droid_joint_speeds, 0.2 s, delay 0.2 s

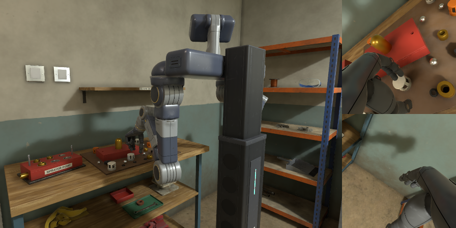R joints 95 50 -17 69 52 -104 -63, 231 -663 114, 0 0 -100, 100 0 0, 96, tips 15 -12 123, 21 106 124, 4 106 125, -13 107 122, -28 104 102. L joints -9 3 -7 126 -13 -94 17, 404 145 70, 0 0 -100, -100 -10 0, 48, tips 15 -15 125, 23 -78 126, 6 -78 126, -10 -40 66, -21 -39 59. Torso joints 575. Base. Camera -487 698 398, 74 -66 -13, -67 -74 0

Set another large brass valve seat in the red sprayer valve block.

[0.00, 0.00, 0.00, 0.01, 0.00, 0.00, 0.00, 0.00, 0.000, 0.000, 0.000, 0.000, 0.000, 0.000, 0.000, 0.000, 0.000, 0.000, 0.000, 0.000, 0.000, 0.000, 0.000, -0.21, -0.08, -0.22, -0.10, -0.19, 0.12, 0.32, 0.50, 0.000, 0.000, 0.000, 0.000, 0.000, 0.000, 0.000, 0.000, 0.000, 0.000, 0.000, 0.000, 0.000, 0.000, 0.000, 0.000, 0.000, 0.000, 0.00]
